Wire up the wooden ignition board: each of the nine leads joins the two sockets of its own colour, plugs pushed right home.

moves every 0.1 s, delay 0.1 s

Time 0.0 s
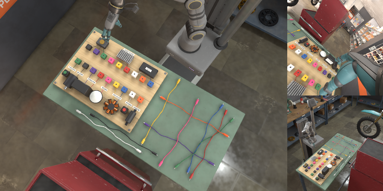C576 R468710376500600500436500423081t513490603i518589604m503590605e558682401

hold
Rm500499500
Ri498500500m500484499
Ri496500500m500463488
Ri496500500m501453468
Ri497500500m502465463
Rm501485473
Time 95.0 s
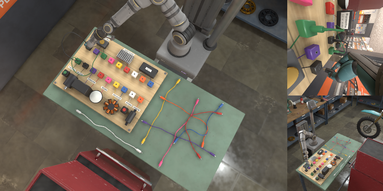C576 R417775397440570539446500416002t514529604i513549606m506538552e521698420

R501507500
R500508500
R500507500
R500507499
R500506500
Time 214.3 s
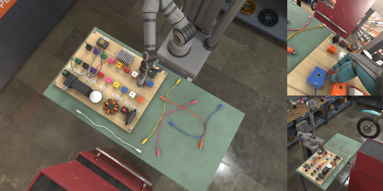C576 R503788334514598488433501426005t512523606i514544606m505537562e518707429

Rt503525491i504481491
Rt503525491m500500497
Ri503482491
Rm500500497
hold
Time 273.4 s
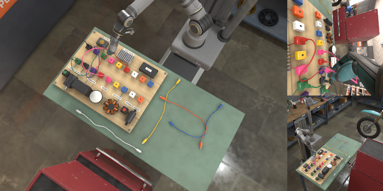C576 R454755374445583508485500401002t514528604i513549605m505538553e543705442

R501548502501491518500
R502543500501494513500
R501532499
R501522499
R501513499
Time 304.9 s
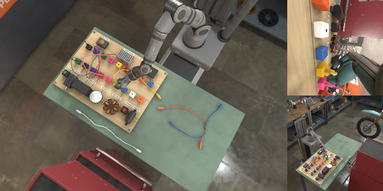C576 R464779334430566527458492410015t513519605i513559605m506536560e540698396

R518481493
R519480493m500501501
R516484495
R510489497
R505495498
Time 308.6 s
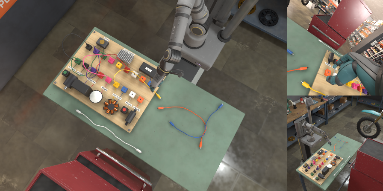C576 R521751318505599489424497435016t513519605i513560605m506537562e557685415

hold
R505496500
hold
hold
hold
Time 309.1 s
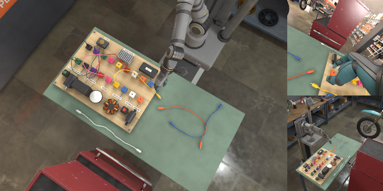C576 R526748318513598484422500437016t513519605i513560605m506537562e557685418

R500517499
R500533499
R500544500
R500543500
R499535500
R499527500
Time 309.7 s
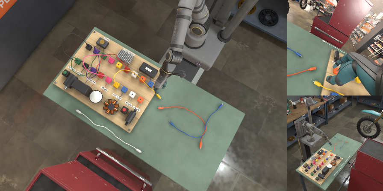C576 R526759318513598484423500437016t513519605i513560605m506537562e559684414

R499517500
R500510501
R500505500
hold
hold
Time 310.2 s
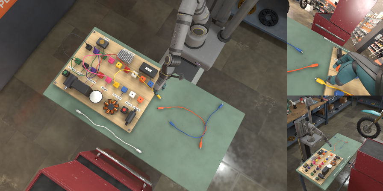C576 R526767318513598484423500437016t513519605i513560605m506537562e560684410

hold
hold
R499510500500497500500
R498522499501495500500
R498535499501492501500
R498542498501490501500
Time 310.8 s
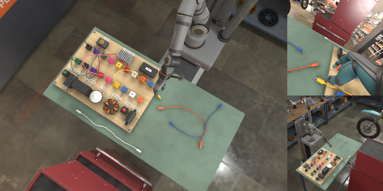C576 R526769318513598484424500435016t513519605i513560605m506537562e559684408

R499543499501491501500e484510479
R499540500501492501500
R500534500
R500528500
R500521500
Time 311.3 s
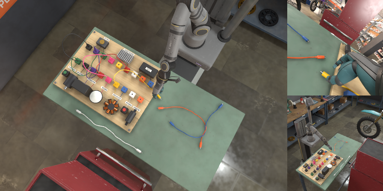C576 R525785317513598487432500427016t513519605i513560605m506537562e552688401

R500516500
hold
hold
R499501500
hold
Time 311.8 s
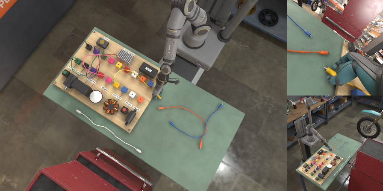C576 R526791317513598487432500427016t513519605i513560605m506537562e547691399

hold
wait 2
R501500499504501504500
R502500499507503508500
R503500498511504511500
R503500499511504511500
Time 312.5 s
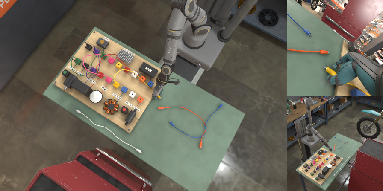C576 R525791317510599490431500427016t513519605i513560605m506537562e548691398

R502500500509503508500
R501500500505502505500
hold
Rt500504500i500498500
Rt500506500i500496500
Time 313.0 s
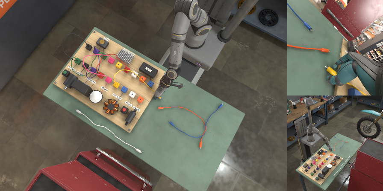C576 R526791317500600501428500430016t513519605i513560605m506537562e551690394

hold
Rt500505500i500496500
Rt500505500i500496500
Rt500505500i500496500
Rt500505500i500496500
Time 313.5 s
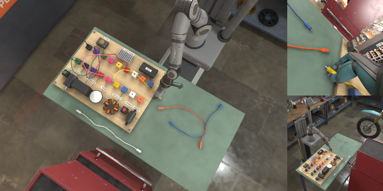C576 R526791317499600501428500430007t513526605i513555605m506537562e551691394

Rt500505500i500496500
Rt500501500i500499500
Rt501505498i501496499m500500499
R500500500t501509496i502492497m500500497
Rt501511496i502490497
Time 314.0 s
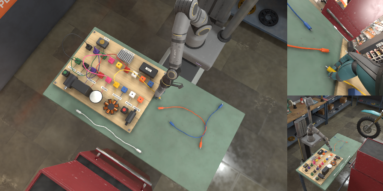C576 R526791317499600501428500430002t513530605i513552605m506537562e551691394

Rm500500497
Rm500500497
hold
Rm500500497
hold
hold
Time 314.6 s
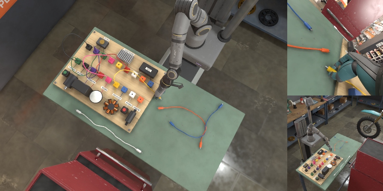C576 R526791317499600501428500430001t513531604i514551605m506537556e551691394

Rt502515494i502486494m500500498
Rt502519492i502482492m500500498
Rt502519492i502482492
Rm500501498
hold
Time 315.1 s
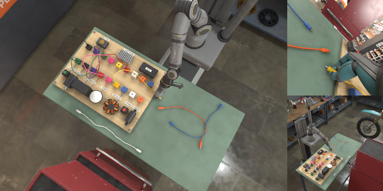C576 R526791317499600501428500430000t513531604i513551605m506537553e551691394

hold
R499495500
R500490500
R500484500
R500479500
R498472500500499500500
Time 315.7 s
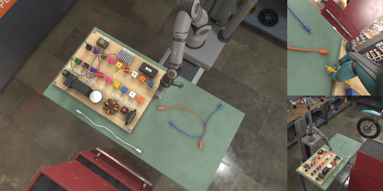C576 R526788317499600501428500430000t513531604i513551605m506538552e552689395

R494467502500498500500
R480470507500497500500
R464477513500497500500
R451487518500496500500
R445496520500496500500
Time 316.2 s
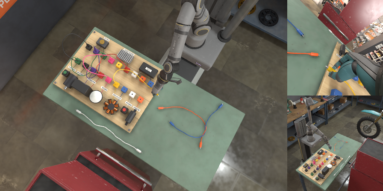C576 R520778320499600501430500428000t513531604i513551605m506538552e557685400

R453508517500496500500
R466519513500497500500e474515507
R481525507
R491526504500499500500
R497522501
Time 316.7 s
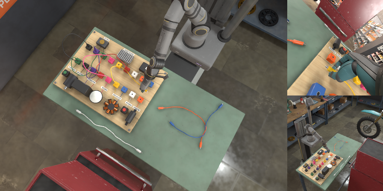C576 R505783326500600501433500425000t513531604i513551605m506538552e548690405

R500518500500499500500t502515495i502486495
R500512500t501505499i501495499
R500506500t500499500i500501500
R500502500t500499500i500501500
Rt500499500i500502500
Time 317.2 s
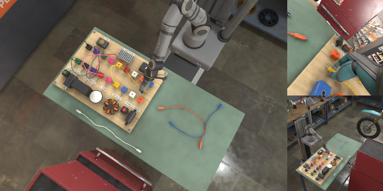C576 R504788326500600501434500425003t513529605i513552605m506538552e546692402

Rt500498500i500502500
Rt500493500i500505500m500500501
Rt500493500i500505500m500499505
Ri500503500
Rt500497500m500500505
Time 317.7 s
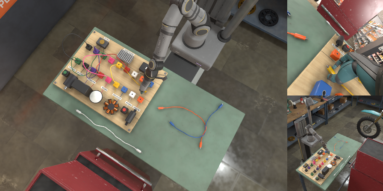C576 R505788326500600501434500425012t513523605i513558605m506537555e546692402

R500497500t500497500i500501500m499500505
R499486500t500497500i500502500m499500505
R499472500m500499503
R499462500
R500460500m500500501
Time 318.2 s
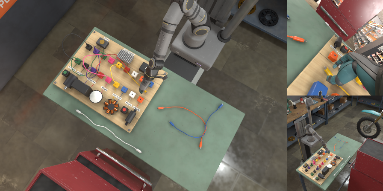C576 R504784326500600501434500425016t512520605i513560605m505536562e547691403

R500469500
R500480500
hold
hold
hold
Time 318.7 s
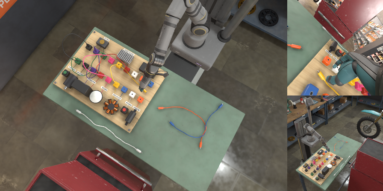C576 R505774326500600501434500425016t512519605i513560605m505536563e550689408

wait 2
R500495500
R500490500
R500480500
R500473499499500499500e502498512
R499470500495500494500e494503522
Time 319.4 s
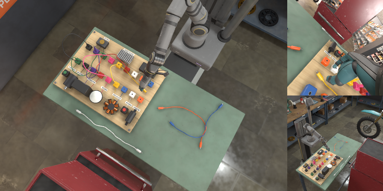C576 R505770326500600501434500425016t512519605i513560605m505536563e551688410

R499470500490500488500e485511531
R499472501486500483500
R500472501484500481500
R504476499483500480500
R506482498483500480500
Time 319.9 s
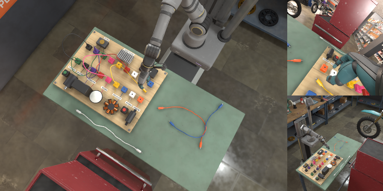C576 R505759326517598486434500425016t512519605i513560605m505536563e546692420

R504496499483500480500
R499509501483500480500
R492519504483500480500
R487523506484500480500
R487520506485500483500
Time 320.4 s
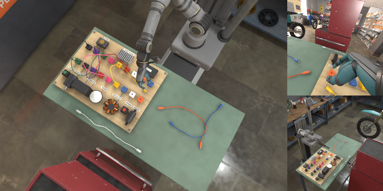C576 R506759325541584464434500425016t512519605i513560605m505536563e537705432

R489516505488500486500
R493511503492500491500
R495507502
hold
hold
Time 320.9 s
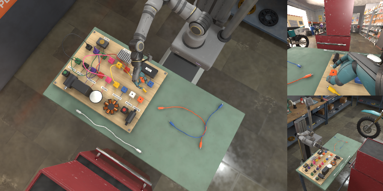C576 R503764327553571453434500425016t512519605i513560605m505536563e530721438

hold
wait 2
R499513500500504500500
R499528501500507500500
R499543502500511500500
R499550503500513500500
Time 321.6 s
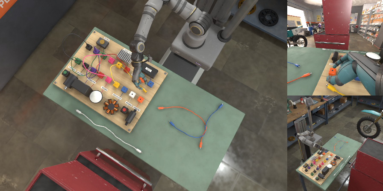C576 R503769327551571451431500428016t512519605i513560605m505536563e530722439

R500548502500510500500
R500542501
R500531500
R500521500
R500512500
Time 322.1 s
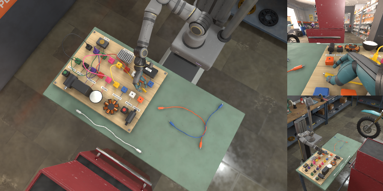C576 R502785327546570446424500435016t512519605i513560605m505536563e529724438

R499507500
hold
hold
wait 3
R501503500
R501506500t500503500i499498500
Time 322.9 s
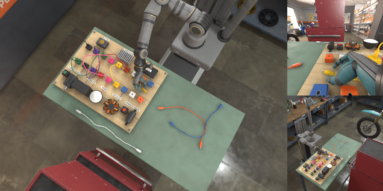C576 R502788327546571446424500435016t512519605i513560605m505536563e528726437

R501506500t500505500i499496500
Rt500505500i500495500
Rt499505500i500495500
Rt499505500i500494500
Rt499505500i500494500
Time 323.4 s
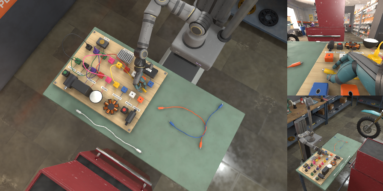C576 R502789328546571446424499435011t514523605i513557606m505536563e528726437

Rt499505500i500493500
Rt499505499i501492499
Rt499506499i501491499
Rt499504500
Rt500508498i501491497m500500499
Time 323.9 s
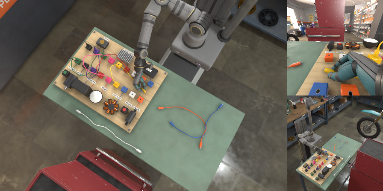C576 R502789328546571446424499435002t514529605i514551606m505536563e528726437

Rt500515494i502484493m500500497
Rt501521491i504479490
Ri504480491m500500497
Ri504479491m500500497
hold
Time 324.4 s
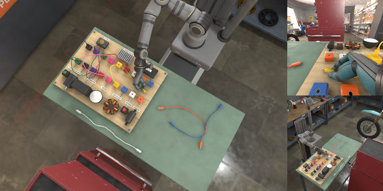C576 R502789328546571446424499435000t514530605i513549605m505537559e528726437

hold
R501498500m500500497
R501492500
R501482499501500500500
R500472499502499501500t500515494i502485494m500500498e507482501
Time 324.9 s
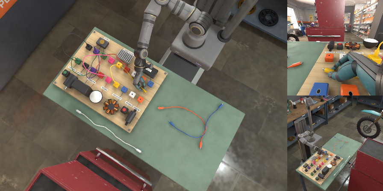C576 R503788328546571446424500435000t514530605i513549606m505537555e528726437

R499463500506495505500t500509497i502490497m500500498e509476498
R498459500510491510500e510472494
R496456502513487513500t500510497m500501498
R494456503514486515500m500501499
R492457506514485516500
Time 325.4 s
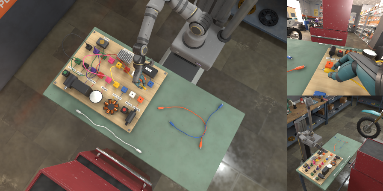C576 R502774328543580458430500428001t513530605i514550606m505538553e531717436

R490459509513485517500
R488460511512485518500
R486462514512486518500
R484464516511486518500
R482467518511486518500
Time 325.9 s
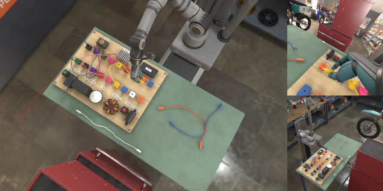C576 R497758333528594481446499416002t513530605i514550606m505538553e535708433

R480471521510485519500
R478476523509485520500
R476482525508485520500t502510497
R475487527507485520500
R473492529507486520500e502505513
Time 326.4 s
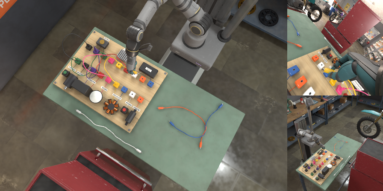C576 R488748343504600498464500407002t514529605i514550606m505538553e537705433

R473496529506486521500
R472499530505486521500
R472500530504485521500
R473502530503485521500
R473505530503486522500
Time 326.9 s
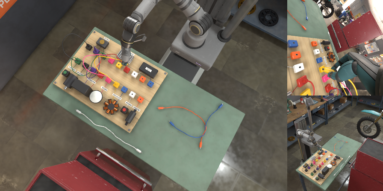C576 R477747355476597504484500401002t514529605i514550606m505538553e538708439

R475512528502486522500
R477520526501486522500
R483529520500485521500
R489536515499485521500e504533528
R495541509498486521500
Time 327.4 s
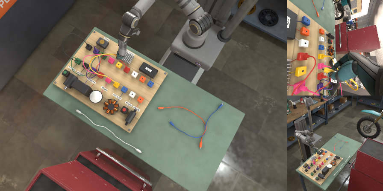C576 R467753366449586498504500400002t514529605i514550606m505538553e540715449

R499543504497486521500
R501542501497489517500
R501539500497491512500
R501531500498495507500
R501522499
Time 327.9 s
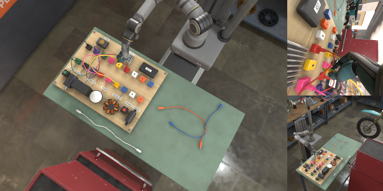C576 R466769367431571486520500402002t514529605i514550606m505538553e542727457

R501513499t500510497i501489496
R500508499
hold
R500502499
hold
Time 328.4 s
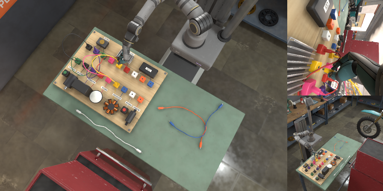C576 R466774367430569485521500402002t514529605i513549606m505538553e542731458

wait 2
R500502499501500498500
R501505499502500496500
R501507499
R501508499
R500507499
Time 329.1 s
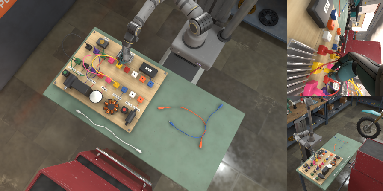C576 R466775367432572486521500402002t514529605i513549606m505538553e541731458

R500507499
R500506500
R500506500500499500500
R499505501500492500500t500513496i502487496
R499505502501485500500t501515495i503485495
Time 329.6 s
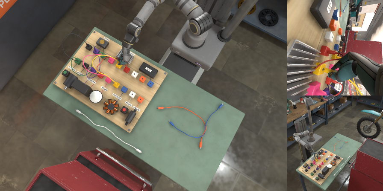C576 R466778367432572485522500402002t513529605i513549606m505538553e541731458

R498505503501478500500t501517494i503483493
R498505503500475500500t502519493i503480492
R498505503500474500500t502520492i503478491
R497505502500474500500t502521491i504478490
R497505502500475500500e486523483
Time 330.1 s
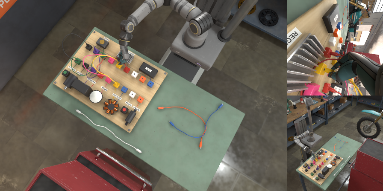C576 R466779368439572467548500413001t513530605i514549606m505538553e539745457

R497505501500478500500i504477490e487518483
R498504500500491500500
R499504499501506500500
R500505499501518500500
R501505498501523500500
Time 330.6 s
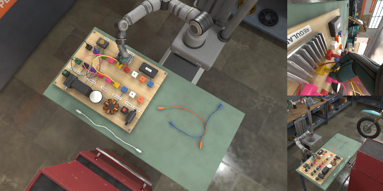C576 R466779368445572458561500421000t512531604i513550606m505538553e535751453

R501505498500525500500
R501505497500526500500
R500505497500526500500e509463507
R500505498500523500500
R499504499500510500500
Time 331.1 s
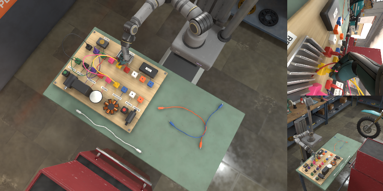C576 R466780367434572479531501405000t512531604i513550606m505538553e540741458

R499503501500496499500
R498503501500491499500
hold
hold
R499503500
